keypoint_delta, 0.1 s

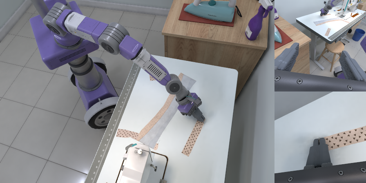R 176 915 379, 54 74 -40, -60 0 -80, 2. L -145 649 1198, 35 36 -86, -94 7 -35, 94. Camera 935, -11 86 51, 99 12 0

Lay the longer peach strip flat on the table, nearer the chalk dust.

R500503500512500519485500483 L500500500
